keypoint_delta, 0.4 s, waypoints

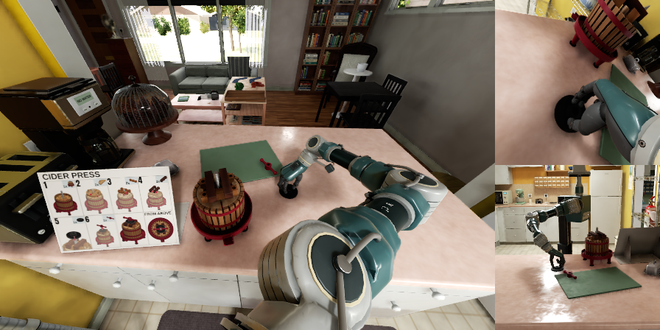R 184 570 483, 0 100 -1, -94 0 -34, 29, tips 15 22 125, 24 66 126, 6 66 126, -10 41 66, -21 40 59. Base. Head -61 41. Camera 592, 0 66 75, 100 0 0

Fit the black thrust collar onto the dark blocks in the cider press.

R501485501483499493518499505t502527493i498486496m500489495r500500495l501500497 B500500500
